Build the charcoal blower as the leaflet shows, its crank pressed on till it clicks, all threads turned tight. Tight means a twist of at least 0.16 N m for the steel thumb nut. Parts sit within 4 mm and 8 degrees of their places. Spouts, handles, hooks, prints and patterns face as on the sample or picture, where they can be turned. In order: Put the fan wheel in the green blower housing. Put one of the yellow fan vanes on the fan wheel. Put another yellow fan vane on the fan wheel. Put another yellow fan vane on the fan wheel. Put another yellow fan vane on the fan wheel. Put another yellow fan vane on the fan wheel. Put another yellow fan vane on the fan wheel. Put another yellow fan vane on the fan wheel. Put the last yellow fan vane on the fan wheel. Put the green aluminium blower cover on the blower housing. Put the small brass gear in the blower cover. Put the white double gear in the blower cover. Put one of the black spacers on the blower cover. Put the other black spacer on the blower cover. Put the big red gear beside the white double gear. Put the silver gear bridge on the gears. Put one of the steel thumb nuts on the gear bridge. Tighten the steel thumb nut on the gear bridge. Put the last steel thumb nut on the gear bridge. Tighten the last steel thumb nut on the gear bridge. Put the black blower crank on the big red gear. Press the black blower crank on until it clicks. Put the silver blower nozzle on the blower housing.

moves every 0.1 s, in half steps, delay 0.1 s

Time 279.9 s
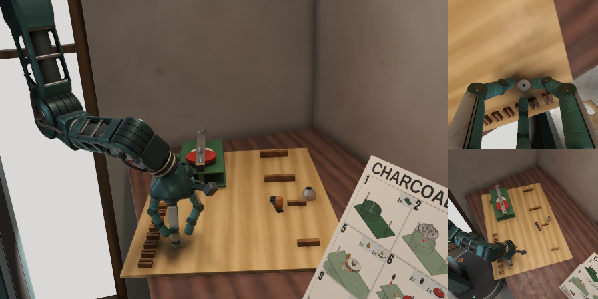C521 R467631465500600500417500444036t500473652i523513652m477513652e404572499

R498520498
hold
hold
R500500500
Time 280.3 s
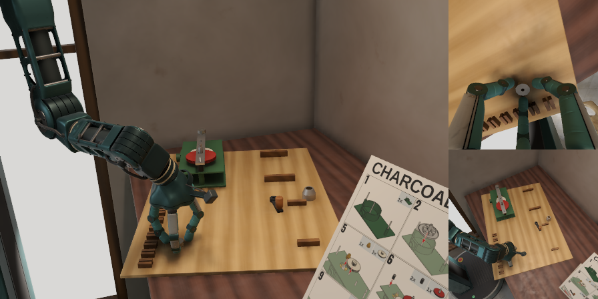C521 R467634464500600500417500445036t500473652i523513652m477513652e404572499

hold
Rt500503500i498499500m502499500
R500502500t500505500i496498500m504498500
R502502500t500505500
Rt500505500i496498500m504498500
Rt500505500i496498500m504498500
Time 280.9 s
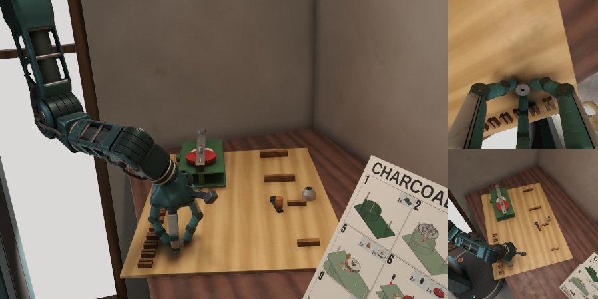C521 R467634464500600500417500445029t500477652i520512652m480512652e404572499

Rt500505500i496498500m504498500
Rt500505500i496498500m504498500
Rt500502499i498499499m502499499
Rt500506497i492496496m507496496
R499498504500498500500t500510495i487493493m512493493
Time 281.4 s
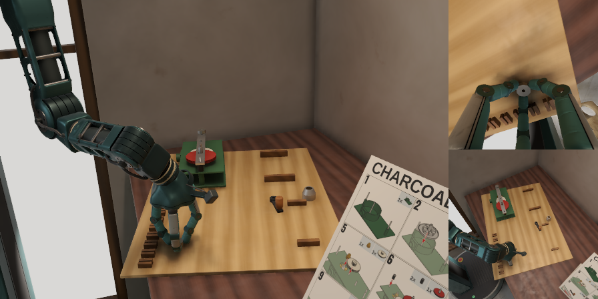C521 R468634464500600500417500445022t500482653i517510653m483510653e404572499

R500490510500496500500t500511495i486492493m513492493
R504482523500492500500
R505476538500488500500
R508470556500482500500
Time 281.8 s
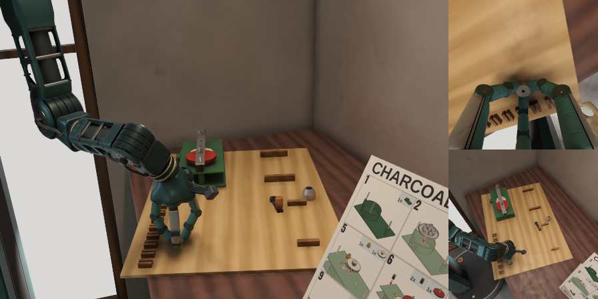C521 R468632467500600500419500442020t500483652i516509652m484509652e404572500

R511466573500474500500
R514464590500468500500
R514462600500464500500
R515462607502462500500
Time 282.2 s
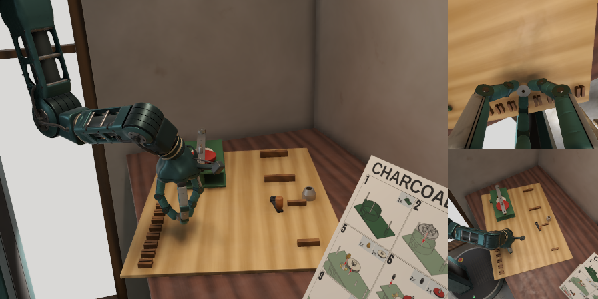C521 R470625484500600499432499426020t500483652i516509652m484509652e401573505

R515462607502462500500
R515462607502462500500
R517462607502460498500
R517462607502462498500
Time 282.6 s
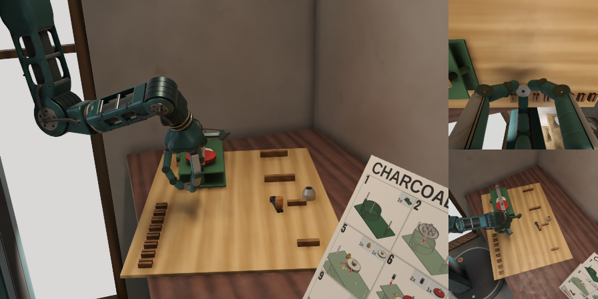C521 R473617506500600499455499411020t500483652i516509652m484509652e403573507

R517464605502464500500
R513472592502468500500
R512480578502474500500
R509488559502480500500
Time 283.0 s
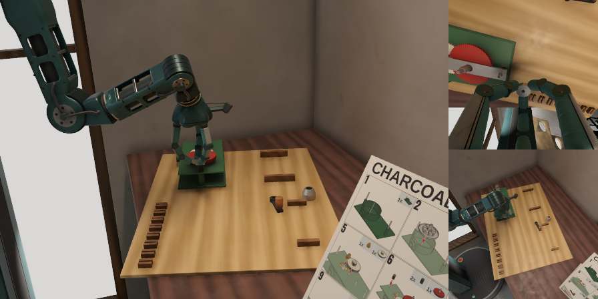C521 R476610527500600499479499402020t500483652i516509652m484509652e410572510

R506494542502486500500
R503500525502492500500
R502502513500496500500
R501502504
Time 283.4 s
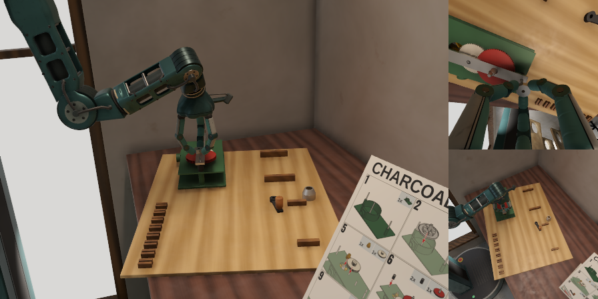C521 R477609535500600500488500401020t500483652i516509652m484509652e413571511

hold
hold
R500502500502500498500
R500504500
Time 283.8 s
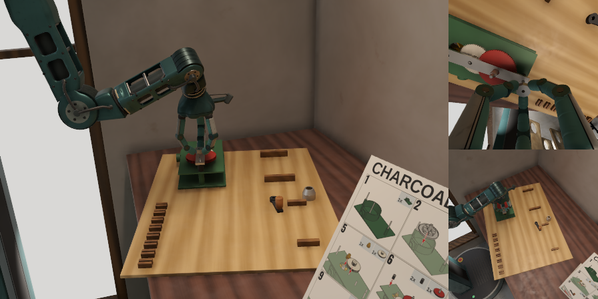C521 R478610535500600500488500401020t500483652i516509652m484509652e412571511

R500508500
R498512498502500500500
R498514498
R500512500
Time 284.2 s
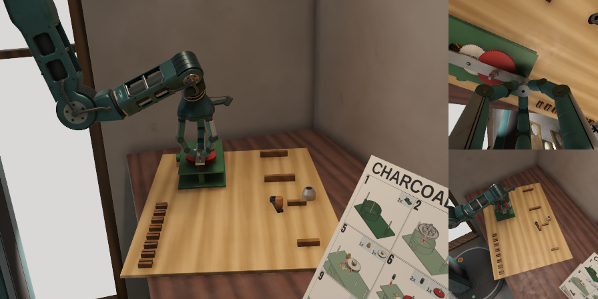C521 R477612535501600501488501401020t500483652i516509652m484509652e412571511

R500508500500500498500
R500506500
hold
hold
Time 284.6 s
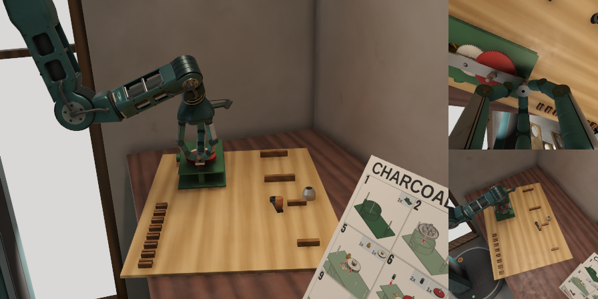C521 R478613535501600502488502401020t500483652i516509652m484509652e411571511

hold
R500502500
R500506500
R500508500
R500508500
hold
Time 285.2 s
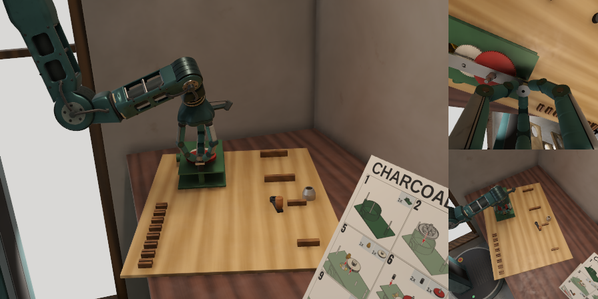C521 R478614535501600502488502401020t500483652i516509652m484509652e411571511

hold
Rt500508496i490495495m509494495
R500500500t500503499i497498499m503498499
Rt500499500i501500500m499500500
Rt500499500m499501500
Rt500498500i501501500m498501500
R500500500500498500500t500498500i502501500m498501500
R500500500500492502500t500493500i505503500m495503500
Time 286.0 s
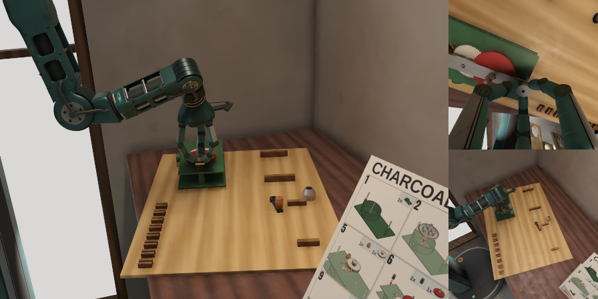C521 R478615535501600502489502401024t500480653i518510652m482510652e411572511

R500500500498484502500t500489500i509505500m491505500
R498502500498480502500
R498502498498480502500
R499502494498486500500
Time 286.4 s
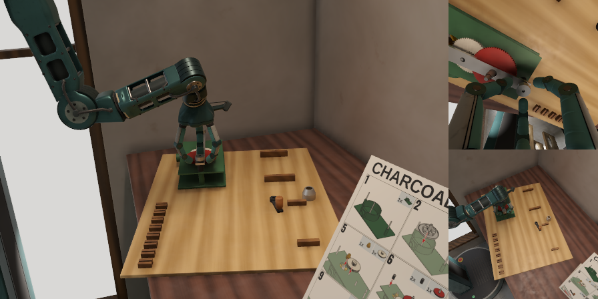C521 R477615535500600500502500400044t500469653i526515652m473515652e413571511

R502500488500494500500
R506500481
R511500476
R514500480
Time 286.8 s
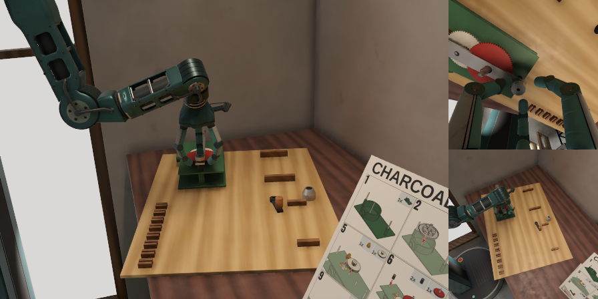C521 R478615532500600500504500400046t500468653i527516653m473516652e414571511

R517500485
R517500483t500504499
R514500478t500506499
R507500475t500507498
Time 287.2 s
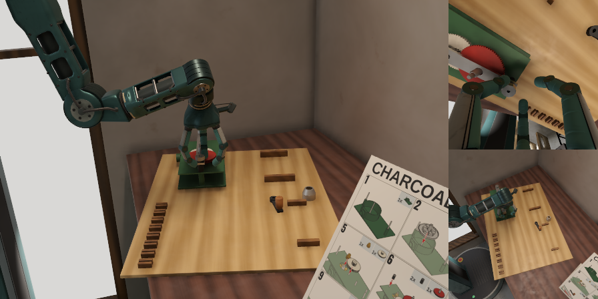C521 R481615529500600500504500400049t500464654i527516653m473516652e417570510

R499500473t500507498
R488500475t500506498
R481500480t500504499
R476500485
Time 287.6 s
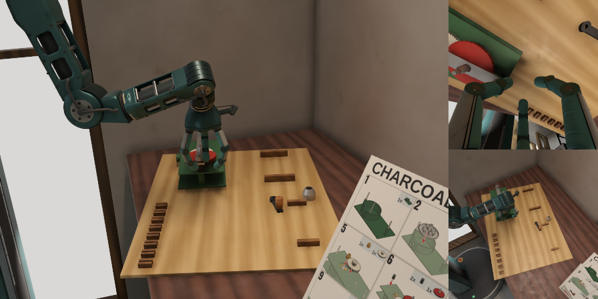C521 R481615524500600500504500400044t500472651i527516653m473516652e417570508

R475502491
R476500500t500498501
R477500504t500497501
R482500511t500496501
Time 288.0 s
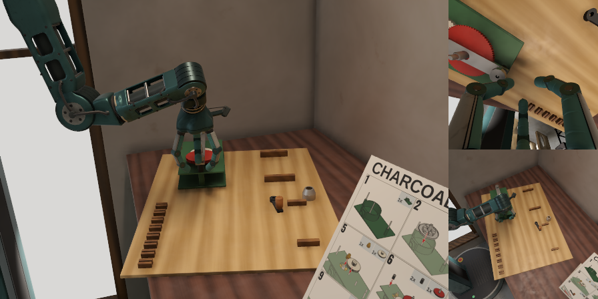C521 R476615523500600500504500400043t500472652i527516653m473516652e412571508

R483502515t500496501
R488502520t500495501
R496500524t500495501
R503500525t500495501
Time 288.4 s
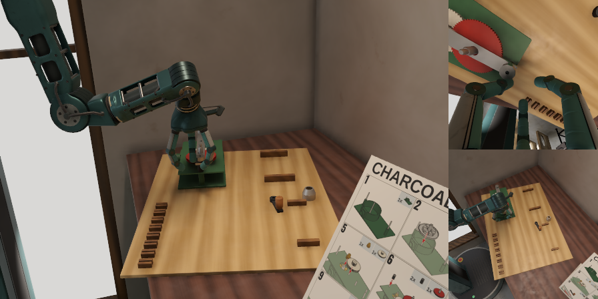C521 R473615526500600500504500400045t500470652i527516653m473516652e410572509

R510500524t500495501
R517500517
R520500512
R519500506
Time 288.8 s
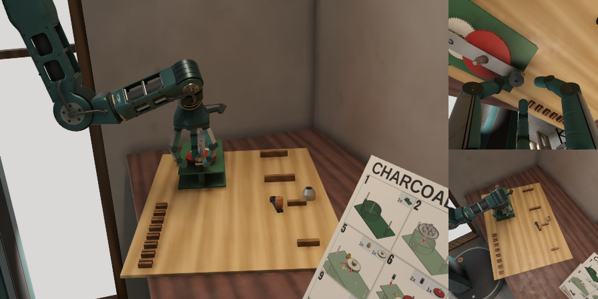C521 R476615530500600500505500400048t500465653i527516653m473516652e412571510

R514500503t500502500
R508500500t500503500
R504500499t500504500
Rt500505499
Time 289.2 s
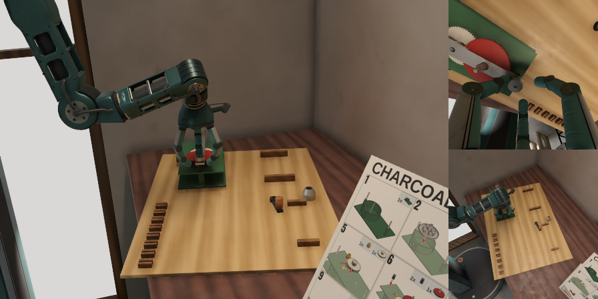C521 R477615531500600500505500400049t500465653i527516653m473516652e414571510

Rt500505499
Rt500506499
R507500497
R511500496t500506498
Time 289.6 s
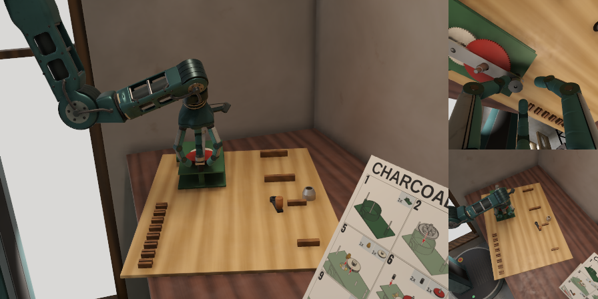C521 R478615531500600500505500400048t500466654i527516653m473516652e414571510

R516500493t500507498
R519500487
R518500481t500507498
R513500476t500508498
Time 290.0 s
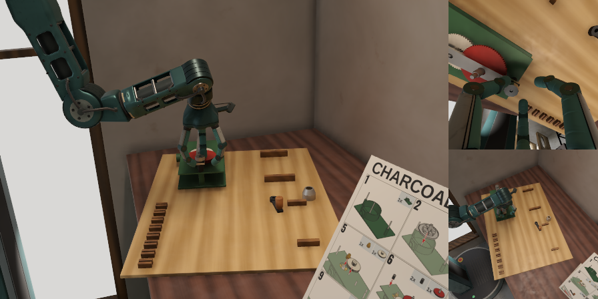C521 R481615530500600500504500400047t500467653i527516653m473516652e416570510

R503500474t500507498
R495500475t500506498
R488500477
R483500481t500501499
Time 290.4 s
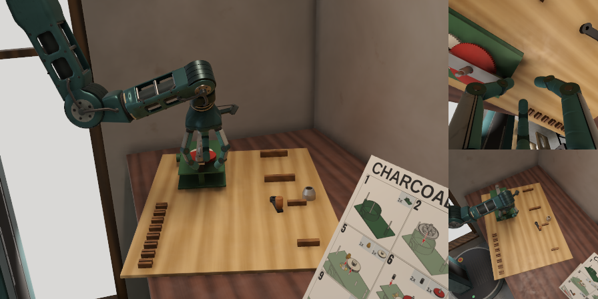C521 R482615525500600500504500400043t500473651i527516653m473516652e418570509

R480500486t500499500
R479500492t500497501
R478500498t500495502
R477502502
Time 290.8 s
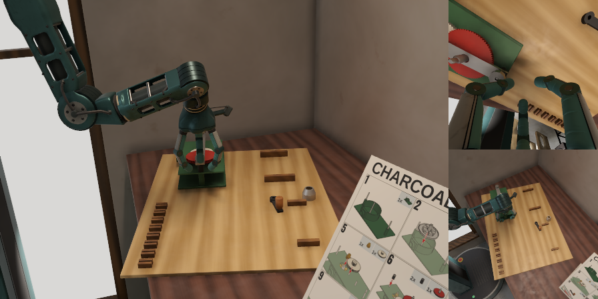C521 R477615523500600500504500400043t500473651i527516653m473516652e413571508

R478502510t500495502
R483500517t500495501
R490500522t500495501
R496500524t500495501
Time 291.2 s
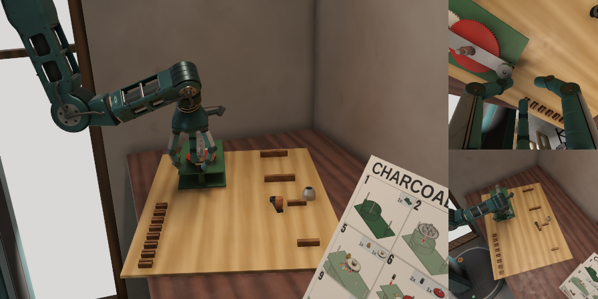C521 R474615525500600500504500400045t500471652i527516653m473516652e410572509

R503500525
R510500522t500496501
R517500517
R520500512
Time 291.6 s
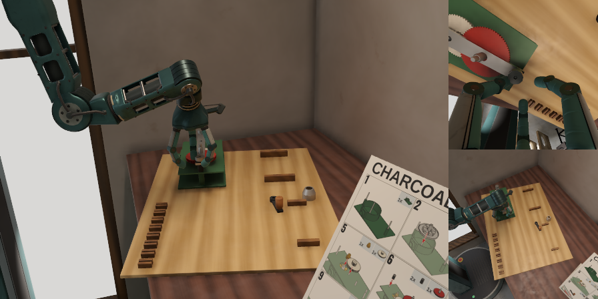C521 R474615529500600500505500400048t500466653i527516653m473516652e410572510

R519500506t500501500
R514500503
R508500500t500503499
Rt500504499
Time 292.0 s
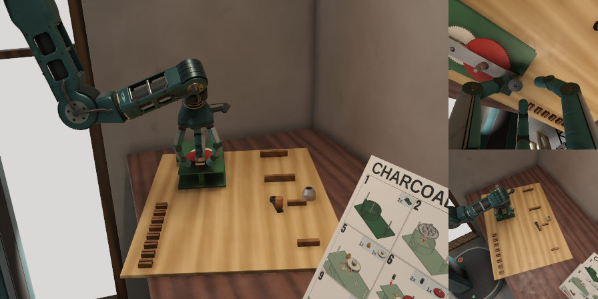C521 R477615531500600500505500400049t500464653i527516653m473516652e413571510

Rt500505499
Rt500506499
R502500498t500506499
R505500497t500507498
R509500496t500507498
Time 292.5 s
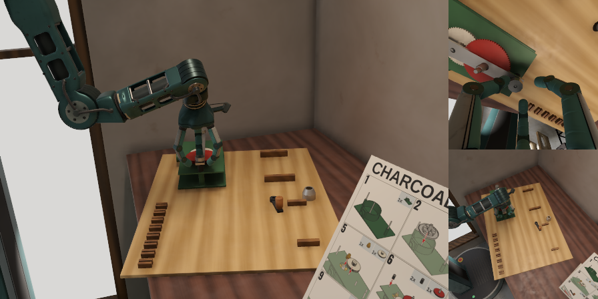C521 R478615531500600500505500400048t500466653i527516653m473516652e414571510

R516500493t500507498
R519500487t500508498
R517500483
R512500478t500509498
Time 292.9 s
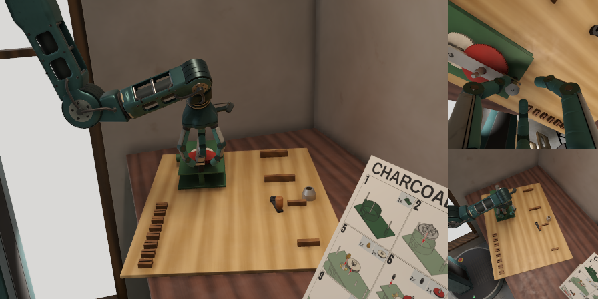C521 R481615530500600500504500400047t500466653i527516653m473516652e417570510

R503500474t500508498
R495500473t500506498
R488500475
R485500481t500500499
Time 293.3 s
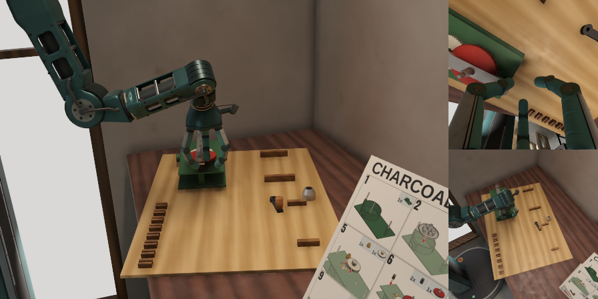C521 R482615525500600500504500400042t500475651i527516653m473516652e417570509

R482500487t500496501
R479500492t500494502
R478500498
R477502502t500495501
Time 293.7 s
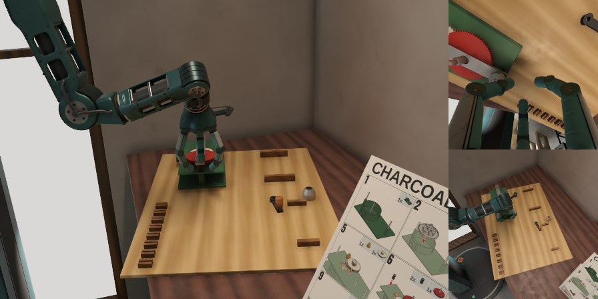C521 R479615523500600500504500400043t500473651i527516653m473516652e415571508

R480502509
R483500517t500495501
R488500522
R494500523t500495502
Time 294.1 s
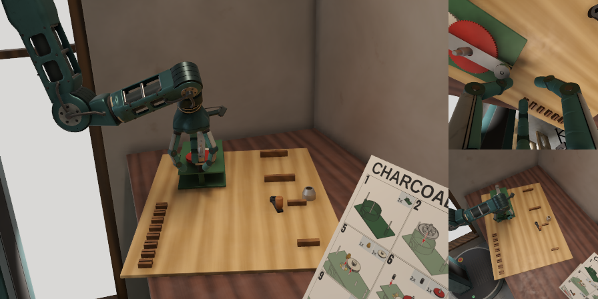C521 R474615524500600500504500400044t500471652i527516653m473516652e411571509

R502500523t500495502
R508500524
R515500519
R520500514t500498500
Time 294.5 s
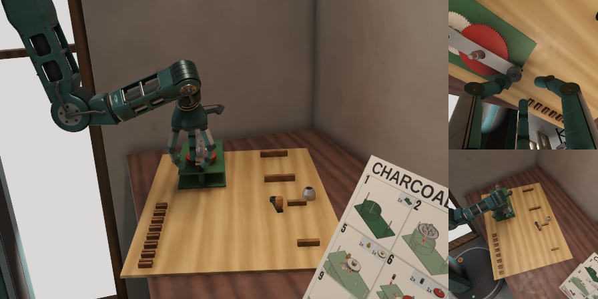C521 R474615529500600500505500400047t500467653i527516653m473516652e411571510

R523500508
R524500502t500501499
R523500496t500503499
R522500492t500504499
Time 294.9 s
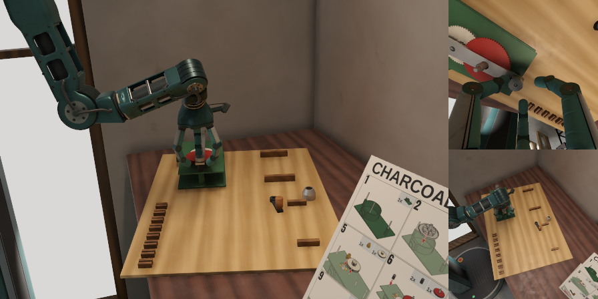C521 R478615531500600500505500400049t500464653i527516653m473516652e415570510

R519500487t500505499
R515500483t500506499
R507500483t500507499
R503500486t500507498
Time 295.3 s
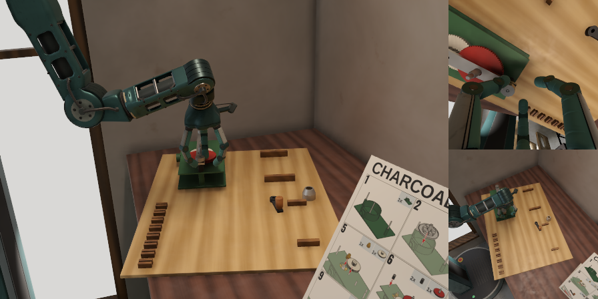C521 R482615528500600500504500400048t500465653i527516653m473516652e418570509

R501500494t500506498
R504500503
R502500513
R498500520
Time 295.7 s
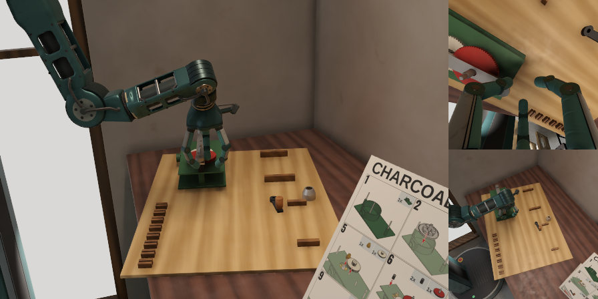C521 R483615528500600500504500400044t500471652i527516653m473516652e419569509

R490500522t500498501
R484500521t500497501
R478500518
R479500516500496500500
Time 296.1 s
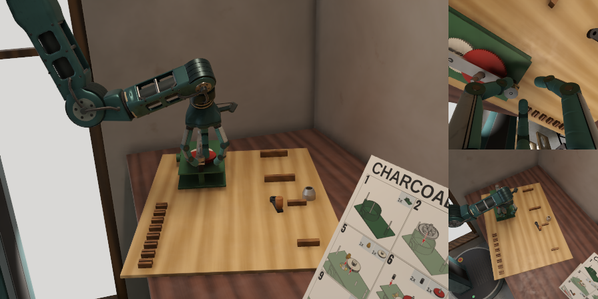C521 R481615532500600500504500400045t500470652i527516653m473516652e417570511

R483498513500486500500
R488498510500476500500
R495498507500472500500
R500498502500474500500
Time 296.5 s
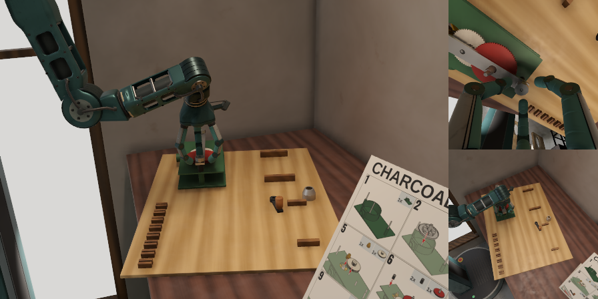C521 R477615535500600500516500401046t500469652i527516653m473516652e416570511

R502498500500484500500
hold
R498500500
hold
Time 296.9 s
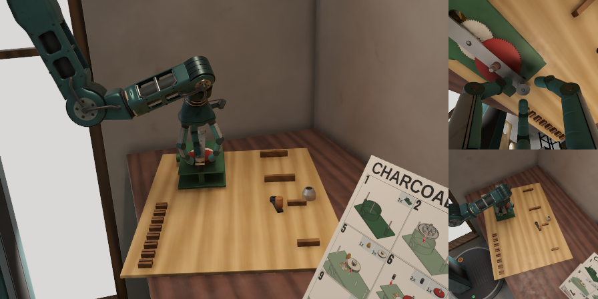C521 R477615535500600500526500403046t500469652i527516653m473516652e417570512

Rt500502500i497499500m501499500
R500502500t500504500i496497500m503498500
R500504498t500504500
R500504498t500504500i496497500m503498500
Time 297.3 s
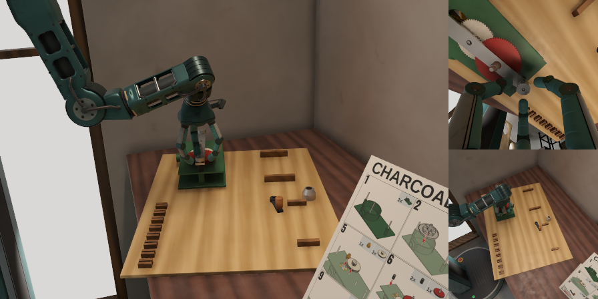C521 R477615535500600500525500403042t500471652i525515653m474515652e417570512

Rt500504500i496497500m503498500
Rt500504500i496497500m503498500
Rt500504500i495497500m503498500
Rt500504500i495497500m503498500
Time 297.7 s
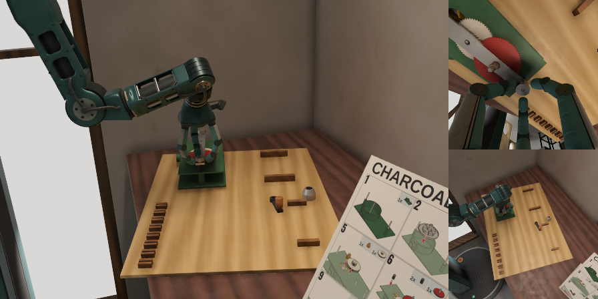C521 R477615535500600500525500403031t500477652i520511653m478513652e417570512

Rt500504500i495497500m503498500
Rt500504500i499500499m503498500
R500500500500502500500t500499500i500500499m503498500
R500500500500514500500m503498501
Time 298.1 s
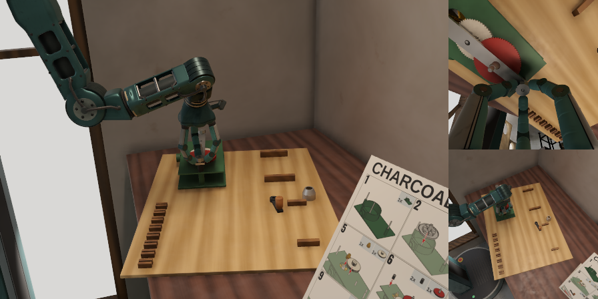C521 R477615535500600500525500403025t500480653i517510653m481511652e417570512

R500500500500532500500m503498501
R498500500500552500500m504498500
R500500500500566500500m505497499
R500500502500572500500t500510496i489493494m513493493
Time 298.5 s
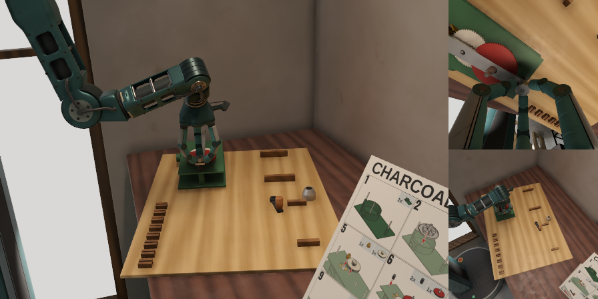C521 R477615535500600500498500400023t500478652i517510652m484509653e412571511

R500500502500574498500t500517492i480489488m520488487
R502500500500576498500t500515493i483490490m518490488
R502498500500574498500t500516492i480488488m520488487
R502498498500574498500t500519490i477487485m523487484
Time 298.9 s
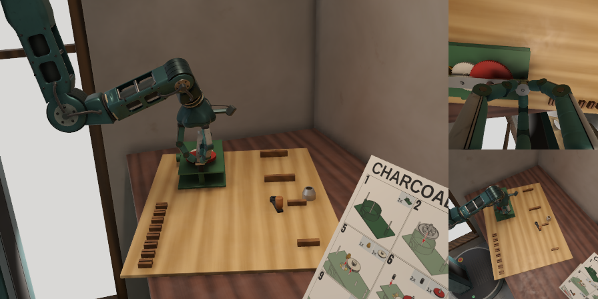C521 R477615535500600500452500412019t500480652i516509651m486508652e405572511

R502498498500572500500t500521489i474485483m526485481
R502498498500560500500t500519491i477487486m523487484
R502498498500544498500t500521489i474485483m526485481
R502498498500524498500t500523487i471483479m529483478
